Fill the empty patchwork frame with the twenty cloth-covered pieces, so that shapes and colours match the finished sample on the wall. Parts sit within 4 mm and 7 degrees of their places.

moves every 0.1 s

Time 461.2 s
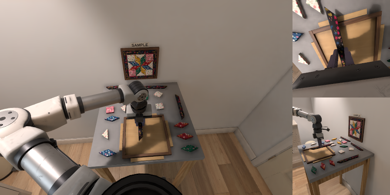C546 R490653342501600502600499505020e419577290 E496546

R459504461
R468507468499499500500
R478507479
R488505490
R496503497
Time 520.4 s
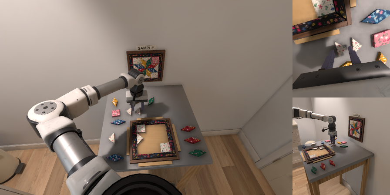C546 R488660374500600499400499494043e430587306 E496546

R500507500501501499500
R500508500
R500507500
R500506500
R500504500
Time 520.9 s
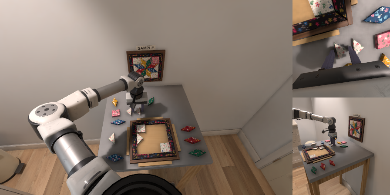C546 R488664374500600500400500495043e430589305 E496546

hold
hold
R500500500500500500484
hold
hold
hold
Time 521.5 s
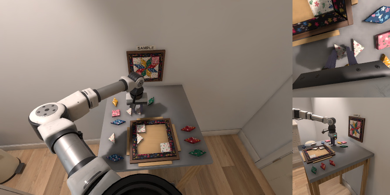C546 R488664374500600500400500495031e430589306 E496546

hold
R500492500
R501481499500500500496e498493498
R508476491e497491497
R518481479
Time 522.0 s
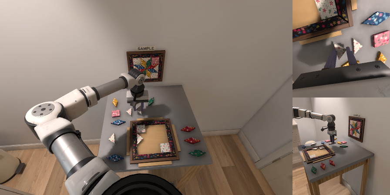C546 R491657372500600500400501495031e430587305 E496546

R528489467
R535495459499499501500
R538499455
R540501454
R540502454
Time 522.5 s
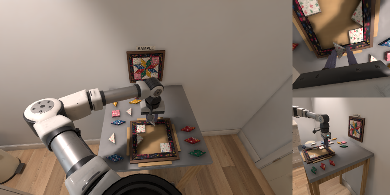C546 R510655349499600500400499494031e430584305 E496546

R539502455
R534504460
R527507469
R517508481
R508506491
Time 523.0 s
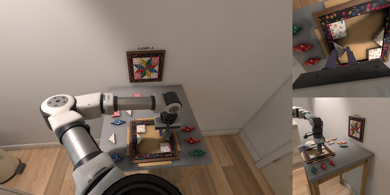C546 R524658332499600499400499494031e436586311 E496546

R502503497
hold
R500500500
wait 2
R500500500500499500500
R499502501
R499504501501499500500
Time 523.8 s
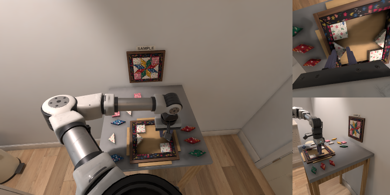C546 R524659332500600499400500493031e436587312 E496546

R499505500
R500505499
R500505500
R501504500
hold
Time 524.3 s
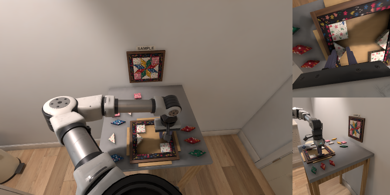C546 R524661332500600500400500493031e436588312 E496546

R501501500
hold
hold
R500500499500500500513
hold
hold
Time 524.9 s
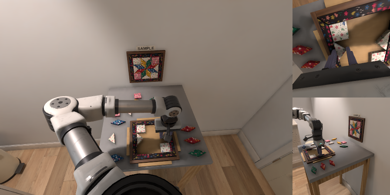C546 R524662332500600500400500493031e436588312 E496546

hold
hold
hold
hold
R500495501
R499489501e499498499
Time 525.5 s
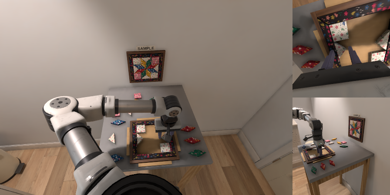C546 R524661332500600500400500493044e436588312 E496546

R490490508500501500500
R479496517
R468499528500501500500
R460500534500502500500
R456500537499502500500
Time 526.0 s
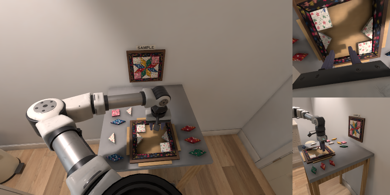C546 R511657343500600500400500495044e430585305 E496546

R455500538499502500500
R454500538500502500500
R454500538501502500500
R454501539500502500500
R455502539500502500500
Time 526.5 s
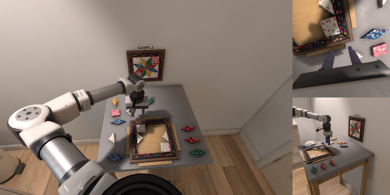C546 R487657364500600499400500499044e425584299 E496546

R463504532500502500500
R474506522
R487505511
R496502504
hold
